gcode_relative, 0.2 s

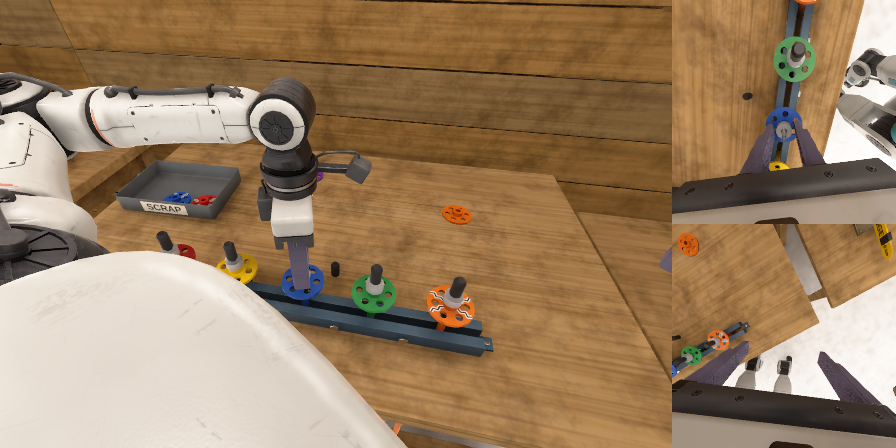R 504 -70 293, 0 0 -100, 0 -100 0, 128. L 296 345 121, 0 0 -100, -58 -81 0, 37. Base. Head 49 42. Camera 125 63 515, 49 56 -67, 75 -66 0

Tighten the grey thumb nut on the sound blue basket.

G4 P0
